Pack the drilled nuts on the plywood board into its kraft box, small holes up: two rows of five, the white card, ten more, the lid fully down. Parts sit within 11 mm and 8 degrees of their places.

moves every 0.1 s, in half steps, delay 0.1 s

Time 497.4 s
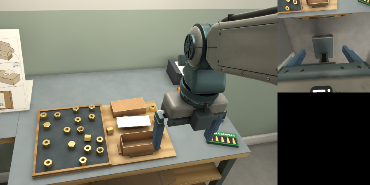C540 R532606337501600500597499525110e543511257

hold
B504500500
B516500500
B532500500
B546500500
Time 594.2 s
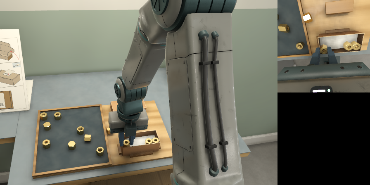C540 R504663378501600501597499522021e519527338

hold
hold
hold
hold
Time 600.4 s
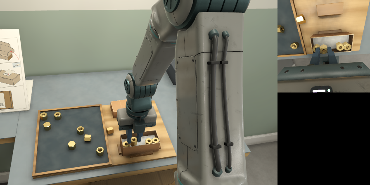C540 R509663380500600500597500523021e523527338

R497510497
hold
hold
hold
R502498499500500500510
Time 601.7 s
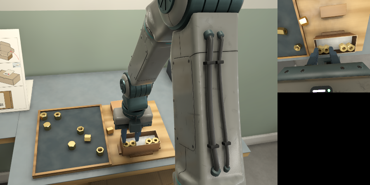C540 R505661382500600501598500520031e521527338

R399508547500518500500
R401506547500518500500
R401506547500518500500
R401508547500518500500
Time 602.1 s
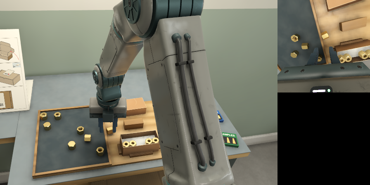C540 R485662391500600500600500507031e509534343

R401508545500518500500
R401506545500518500500
R401506547502518501500
R403508546502518501500
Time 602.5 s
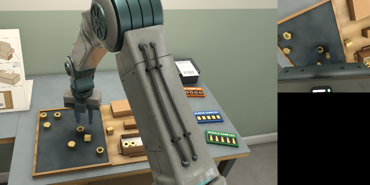C540 R462664402501600500600499492031e493546348

R405508546501518502500
R415506538500516500500
R436504530500512500500
R462502518
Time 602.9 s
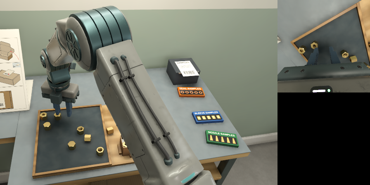C540 R445665410501600500598499481031e485556350

R484500509502502501500
hold
hold
hold
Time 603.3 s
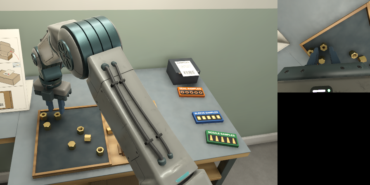C540 R440666413501600501598499479031e482560351

R500512500
R500522500
R500526500
R500520500
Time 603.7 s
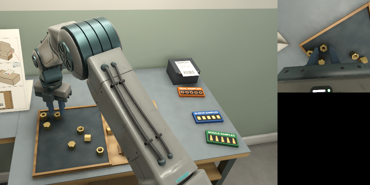C540 R440668413501600501598499479031e482561352

hold
R500504500
hold
hold
R500500500500500500485
